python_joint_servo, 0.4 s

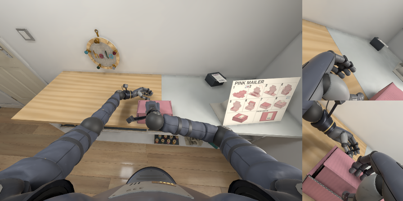R joints 42 18 -74 119 -3 -96 71, 469 11 113, 25 1 -97, 97 7 25, 42, tips 15 20 124, 21 76 125, 4 77 125, -12 73 121, -28 74 109. L joints 47 8 -32 32 112 -59 -21, 648 10 66, -31 -90 -31, -94 33 0, 47, tips 15 -16 124, 21 -78 126, 4 -78 125, -12 -78 121, -28 -80 109. Torso joints 725. Base. Head 0 50. Camera 127 0 632, 64 0 -77, 0 -100 0
right.servo_j([0.737, 0.321, -1.283, 2.075, -0.048, -1.675, 1.245])
right.gripper.move(0.042)
right.move_thumb(0.015, 0.020, 0.124)
right.move_index(0.021, 0.076, 0.125)
right.move_middle(0.004, 0.077, 0.125)
right.move_ring(-0.012, 0.073, 0.121)
right.move_little(-0.028, 0.074, 0.109)
left.servo_j([0.819, 0.145, -0.561, 0.562, 1.953, -1.033, -0.373])
left.gripper.move(0.047)
left.move_thumb(0.015, -0.016, 0.124)
left.move_index(0.021, -0.078, 0.126)
left.move_middle(0.004, -0.078, 0.125)
left.move_ring(-0.012, -0.078, 0.121)
left.move_little(-0.028, -0.080, 0.109)
torso.move(0.725)
base.move(0.000, 0.000, 0.000)
head.move(0.001, 0.873)

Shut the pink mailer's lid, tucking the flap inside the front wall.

right.servo_j([0.751, 0.287, -1.187, 2.028, 0.156, -1.729, 1.180])
right.gripper.move(0.047)
right.move_thumb(0.015, 0.016, 0.124)
right.move_index(0.020, 0.078, 0.125)
right.move_middle(0.004, 0.078, 0.125)
right.move_ring(-0.012, 0.078, 0.121)
right.move_little(-0.028, 0.081, 0.109)
left.servo_j([0.818, 0.146, -0.562, 0.563, 1.953, -1.033, -0.372])
left.move_index(0.021, -0.078, 0.125)
head.move(0.003, 0.872)
